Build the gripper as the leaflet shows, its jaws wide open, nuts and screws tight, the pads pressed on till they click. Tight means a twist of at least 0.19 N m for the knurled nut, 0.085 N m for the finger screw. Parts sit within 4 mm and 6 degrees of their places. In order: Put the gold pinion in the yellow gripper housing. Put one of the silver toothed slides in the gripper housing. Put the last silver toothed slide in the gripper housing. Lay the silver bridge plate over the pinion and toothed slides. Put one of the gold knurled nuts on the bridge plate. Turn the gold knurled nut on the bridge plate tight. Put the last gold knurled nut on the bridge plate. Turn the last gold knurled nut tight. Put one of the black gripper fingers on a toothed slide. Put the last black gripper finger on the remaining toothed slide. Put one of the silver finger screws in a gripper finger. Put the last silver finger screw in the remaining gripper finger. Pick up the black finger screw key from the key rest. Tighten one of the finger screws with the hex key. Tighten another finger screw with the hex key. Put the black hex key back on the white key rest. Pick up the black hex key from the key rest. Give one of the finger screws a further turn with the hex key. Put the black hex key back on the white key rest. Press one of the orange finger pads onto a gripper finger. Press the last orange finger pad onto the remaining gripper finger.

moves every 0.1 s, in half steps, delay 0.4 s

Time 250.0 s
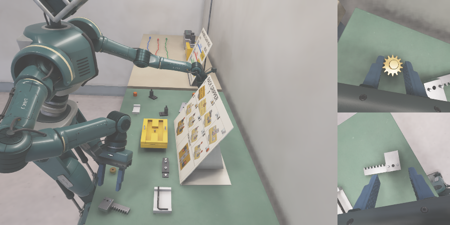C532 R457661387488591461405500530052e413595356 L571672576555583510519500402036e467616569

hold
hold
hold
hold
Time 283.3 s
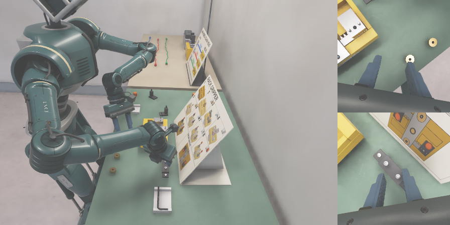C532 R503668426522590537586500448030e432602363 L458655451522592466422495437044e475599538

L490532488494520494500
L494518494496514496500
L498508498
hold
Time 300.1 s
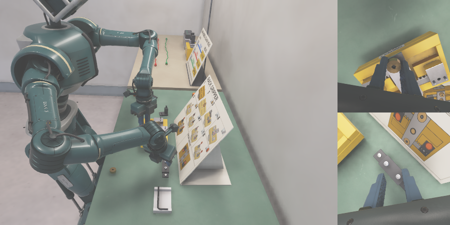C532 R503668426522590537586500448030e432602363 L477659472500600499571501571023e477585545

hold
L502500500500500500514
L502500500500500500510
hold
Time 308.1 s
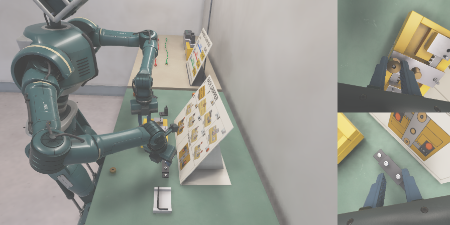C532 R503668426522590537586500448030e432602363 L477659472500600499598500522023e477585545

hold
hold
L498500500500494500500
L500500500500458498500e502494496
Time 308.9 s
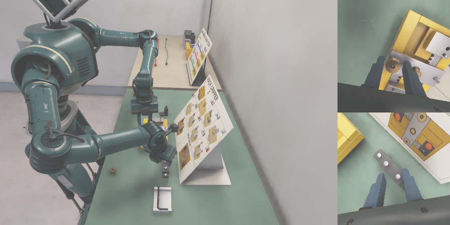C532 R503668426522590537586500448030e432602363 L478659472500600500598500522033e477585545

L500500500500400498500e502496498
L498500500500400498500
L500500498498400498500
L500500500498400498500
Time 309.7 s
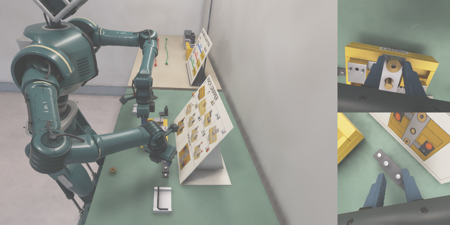C532 R503668426522590537586500448030e432602363 L478659472500600500481500598033e477585544

L500500500500400498500
L500500500500400498500
L500500500498400498500
L500500500498400498500
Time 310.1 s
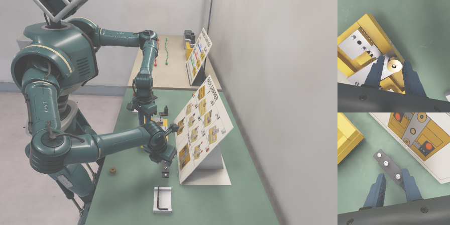C532 R503668426522590537586500448030e432602363 L478659472500600500418500557033e477584544

L500500500498400498500
L500500500498400498500
L500500500498400500500
L500500500498400500500e500498498
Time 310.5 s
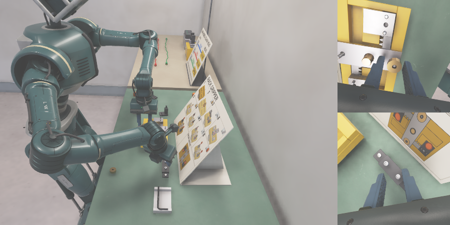C532 R503668426522590537586500448030e432602363 L478659472500600500400500494033e477585544

L500500500500398498500
L500500500500398498500
L500500500498400498500
L500500500498400498500
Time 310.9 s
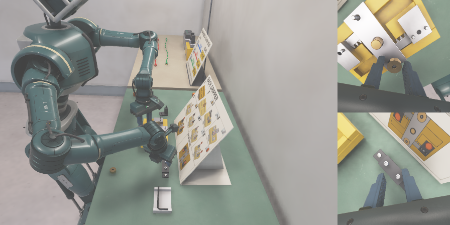C532 R503668426522590537586500448030e432602363 L478659472500600500440500420033e477586545

L500500500498400498500
L500500500500400500500e500500500
L500500500500400500500
L500500500498400498500
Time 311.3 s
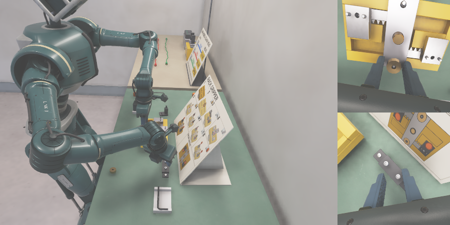C532 R503668426522590537586500449030e432602363 L478659472500600500513500401033e477586545

L500500500498406498500
L498500500500442500500
L500500500500480500500
hold
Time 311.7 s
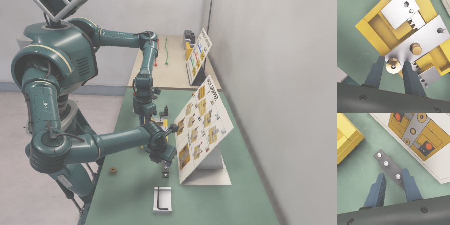C532 R503668426522590537586500448030e432602363 L478659472500600500572500430033e477586545

L500500500500502500467
hold
hold
hold
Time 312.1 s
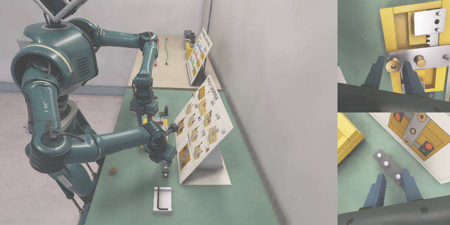C532 R503668426522590537586500448030e432602363 L478659472500600500595500469033e477587545

L502500500500506500500
L502500500500542500500
L502500500500580500500
L500500500502598502500
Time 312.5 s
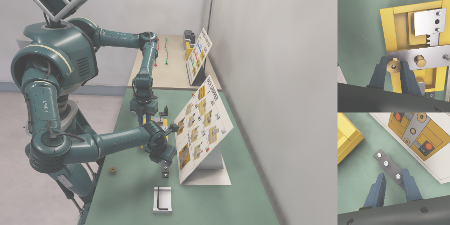C532 R503668426522590537586500448030e432602363 L478659472500600500595500468024e477587545

L500500500502600502500
L500500500502600502500
L500500500502600502500
L500500500502600502500
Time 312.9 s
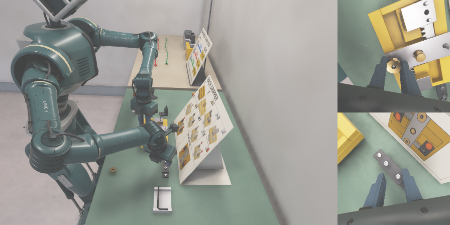C532 R503668426522590537586500448030e432602363 L478659472500600500580500440023e477587545

L500500500504600502500
L500500502504600502500
L500500502502600500500
L500500502502600500500
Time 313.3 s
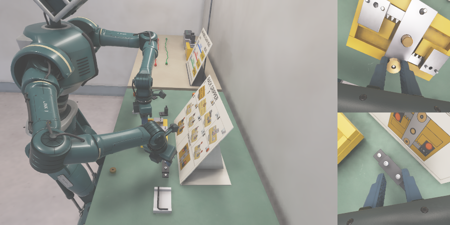C532 R503668426522590537586500448030e432602363 L478659472500600499517499401023e477586545

L500500502502602500500
L500500502504602500500
L502500502504600500500
L502500502504600500500
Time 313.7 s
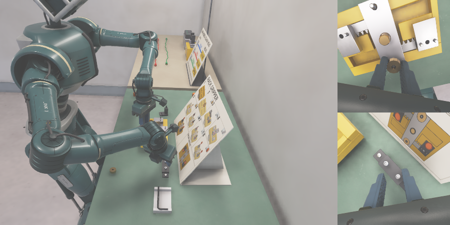C532 R503668425522590537586500448030e432602363 L478659472500600499444499417023e477586545

L502500502502600500500
L502500502502600502500
L502500502502600502500
L502500502502600500500
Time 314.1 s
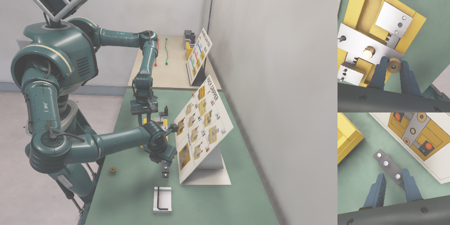C532 R503668425522590537586500448030e432602363 L477659472500600499402500480023e477586545

L502500502502600500500
L502500502504600500500
L502500502504600502500
L504500502504600502500
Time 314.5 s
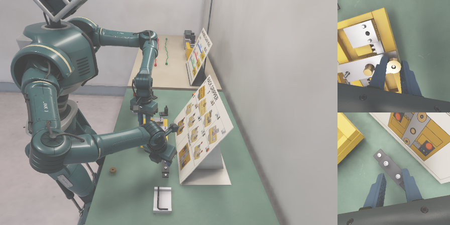C532 R503668426522590537586500448030e432602363 L477659472500600499415500553023e477585545

L504500502502600500500
L504500502502600500500
L504500500504600500500
L504500500504600500500
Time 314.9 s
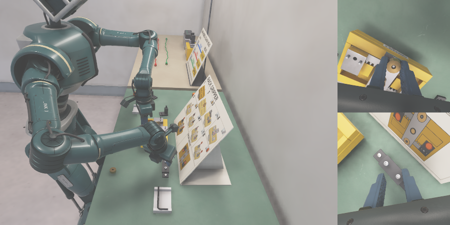C532 R503668426522590537586500448030e432602363 L477659472500600499476501597023e477585545

L504500500502602500500
L502500500502602500500
L502500500502592500500
L502500500502556500500
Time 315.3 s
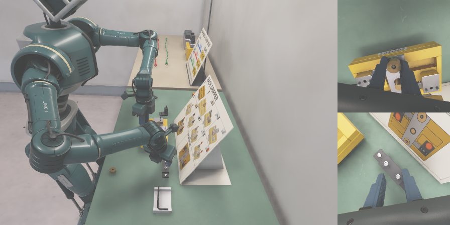C532 R503668426522590537586500448030e432602363 L477659472500600499558501581023e477585544

L502500500502520500500
hold
hold
L502500500500500500515
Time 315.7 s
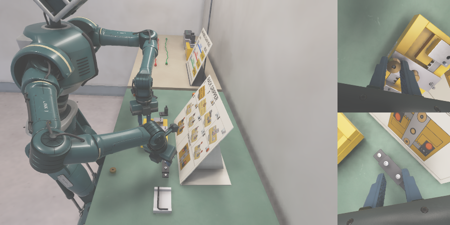C532 R503668426522590537586500448030e432602363 L477659472500600499597500525023e477585544

L502500500500500500510
hold
hold
L500500500500492500500
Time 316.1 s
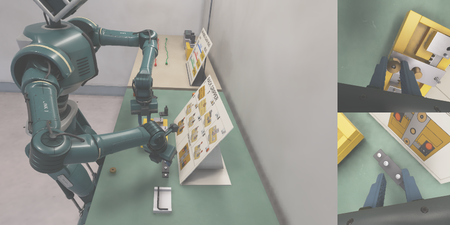C532 R503668426522590537586500448030e432602363 L477659472500600500598500520023e477584544

L500500500500456498500
L500500500500420498500
L498500500498404498500e502496500
L500500500498400498500
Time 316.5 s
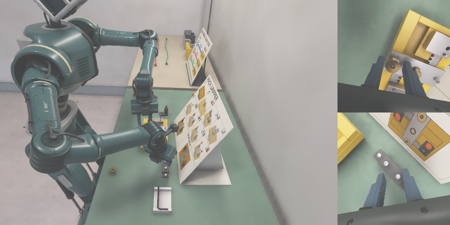C532 R503668426522590537586500448030e432602363 L478659472500600500598500521033e477585544

L500500500498398500500
L500500498498398500500
L500500500498400498500
L500500500500400498500
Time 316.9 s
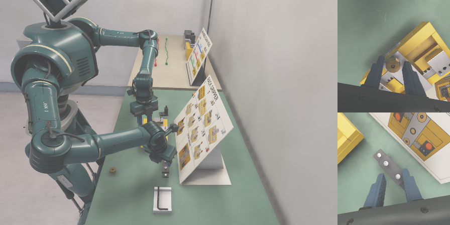C532 R503668426522590537586500449030e432602363 L478659472500600500576500565033e477584544

L500500500500400500500e502494498
L500500500498400498500
L500500500498400498500
L500500500498400498500
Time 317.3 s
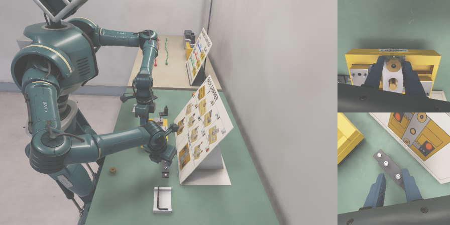C532 R503668426522590537586500448030e432602363 L478659472500600500508500600033e477585544

L500500500498400498500
L500500500498400498500
L500500500498400500500
L500500500498400500500
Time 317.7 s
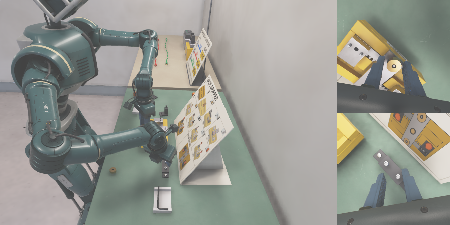C532 R503668426522590537586500448030e432602363 L478659472500600500437500578033e477584544

L500500500500400498500
L500500500500400498500e500496498
L500500500498400498500
L500500500498400498500
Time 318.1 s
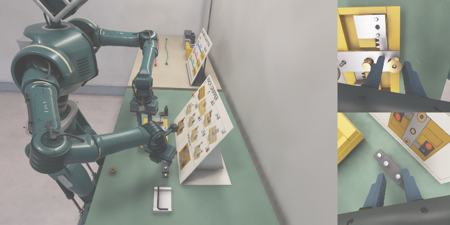C532 R503668426522590537586500448030e432602363 L478659472500600500401500512033e477585545

L500500500498400498500
L500500500500400498500
L500500500500398500500
L500500500498398500500e500500500
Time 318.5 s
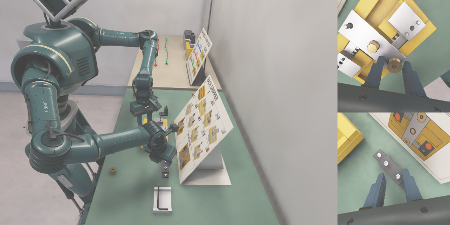C532 R503668426522590537586500448030e432602363 L478659472500600500420500440033e477585544

L500500500498400498500
L500500500498400498500
L498500500498400498500
L500500500500400498500
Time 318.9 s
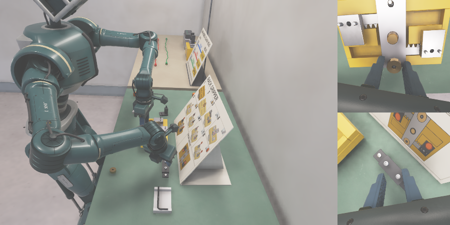C532 R503668426522590537586500448030e432602363 L478659472500600500494500400033e477586545

L500500500500400500500e500500498
L500500500498406500500
L500500500498442500500
L500500500500480500500
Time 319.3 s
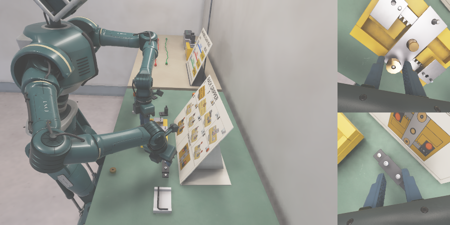C532 R503668426522590537586500449030e432601363 L478659472500600500558499418033e477586545

hold
L500500500500502500467
hold
hold
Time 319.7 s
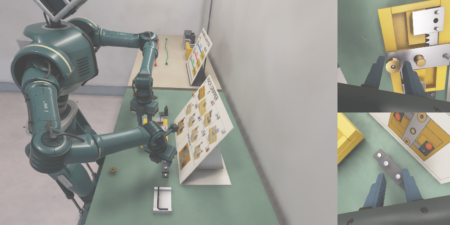C532 R503668426522590537586500448030e432602363 L478659472500600500595500468033e477587545

hold
L500500500500506500500
L500500500500544500500
L500500500502584500500
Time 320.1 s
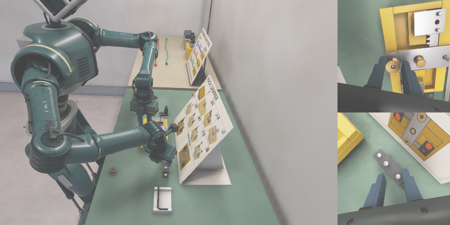C532 R503668426522590537586500448030e432602363 L478659472500600500595500469024e477587545

L500500500502600500500
L500500500502604502500
L500500500502604502500
L500500500502604502500
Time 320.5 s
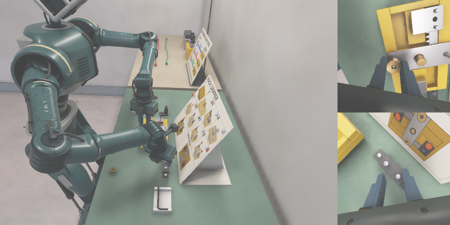C532 R503668426522590537586500448030e432602363 L478659472500600500585500448023e477587545

L500500500504604502500
L500500500504604502500
L500500502504604502500
L500500502502604500500
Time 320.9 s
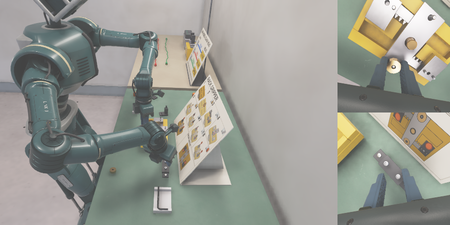C532 R503668426522590537586500448030e432602363 L478659472500600499533499405023e477586545

L500500502502604500500
L500500502502606500500
L500500502504606500500
L502500502504604500500
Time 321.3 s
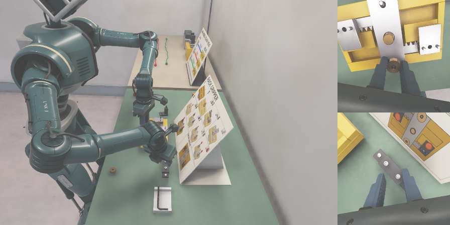C532 R503668425522590537586500448030e432602363 L478659472500600499447499415023e477586545

L502500502504604500500
L502500502502604500500
L502500502502604502500
L502500502504604502500
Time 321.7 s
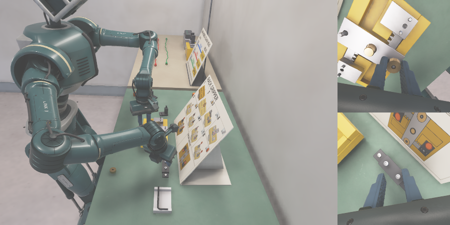C532 R503668426522590537586500448030e432602363 L477659472500600499405500470023e477586545

L502500502504604502500
L502500502502600502500
L504500502502584502500
L504500502502568500500
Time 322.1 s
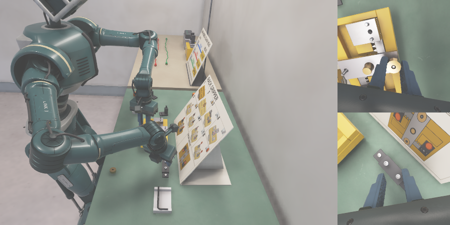C532 R503668426522590537586500448030e432602363 L477659472500600499412500547023e477585545

L504500502502560500500
L504500502502558500500
L504500502502558500500
L504500502502558500500
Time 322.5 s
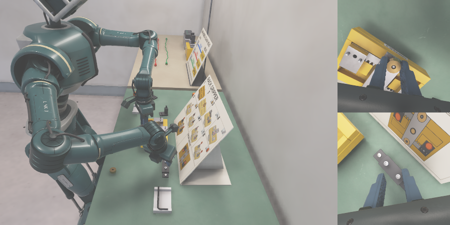C532 R503668426522590537586500448030e432602363 L477659472500600499472500596023e477585544

L504500500502558500500
L504500500502556500500
L502500500502536500500
hold
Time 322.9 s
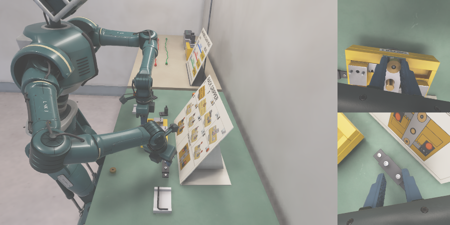C532 R503668426522590537586500448030e432602363 L477659472500600499510501599023e477585545

hold
L500500502500502500515
L500500502500502500512
hold
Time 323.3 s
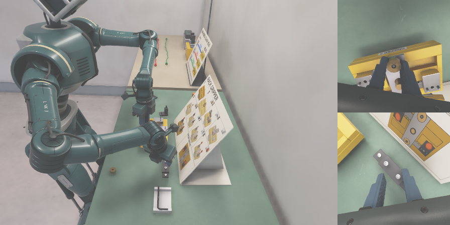C532 R503668426522590537586500448030e432602363 L478659472500600500544500590024e477585544

hold
L500500498500494498500
L500500500500458498500
L500500500500420500500e502496496
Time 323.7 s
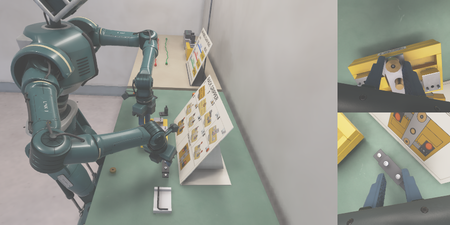C532 R503668426522590537586500448030e432602363 L478659472500600500545501589036e477585545

L500500500498402500500
L500500500498398498500
L500500500498398498500
L500500500498400498500
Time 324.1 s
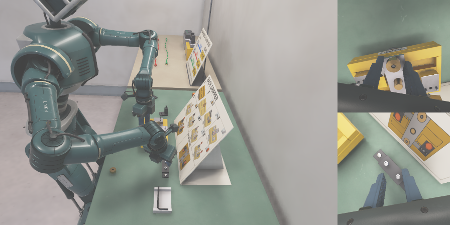C532 R503668426522590537586500448030e432602363 L478659472500600500533500594036e477585544

L500500500500400500500
L500500500500400500500
L500500500498400498500
L500500500498398498500e500498500
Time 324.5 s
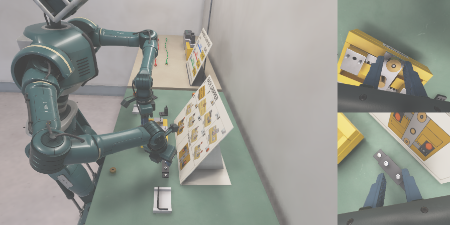C532 R503668426522590537586500448030e432602363 L478659472500600500459500591036e477585544

L500500500498398498500
L500498498498406498500
L498484496498444500500
L494466490496484500509
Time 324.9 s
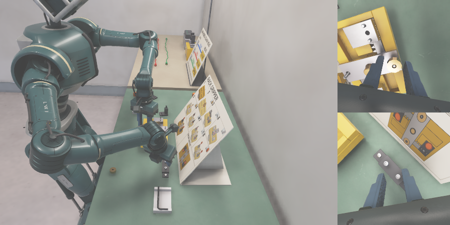C532 R503668426522590537586500448030e432602363 L478659472500600500407500537036e477585544

L480460464488508502500
L465466436480516504500
L455478420476520502500
L451492414474522502500
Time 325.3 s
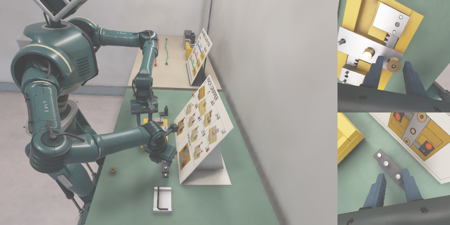C532 R503668426522590537586500449030e432602363 L477657471500600499403500474036e477584545

L451506412472522502500
L453518412472520500500
L455530416472520498500
L459542422472520496500e488544462
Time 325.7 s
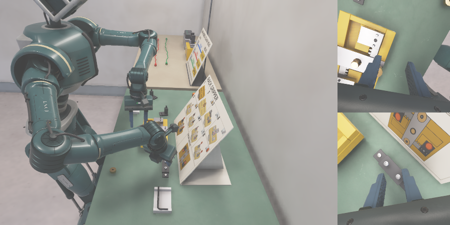C532 R503668426522590537586500448030e432602363 L471650460498599486401496485045e477584541

L465554430472520496500e486548468
L470558440474518496500
L480550458478514498500
L488540474484510498500
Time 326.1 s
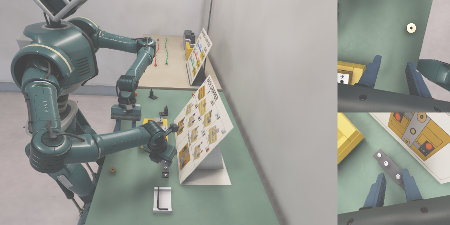C532 R503668426522590537586500448030e432602363 L459655438494593464400495503045e475594530

L496524490492504498500
hold
hold
hold
